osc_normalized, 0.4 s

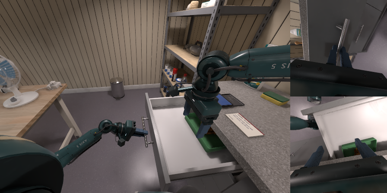R 409 -41 1001, 2 -2 -100, 89 46 1, 90. L 441 152 796, 42 -81 -42, -19 37 -91, 12. Base. Head 20 36. Camera 112 31 1300, 76 28 -59, 34 -94 0

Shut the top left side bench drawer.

[-0.145, -0.006, 0.027, 0.015, 0.021, 0.001, -0.64, 0.248, -0.483, 0.000, 0.000, 0.000, 0.000, 1.00, 0.000, 0.000, 0.000, 0.000, 0.000]
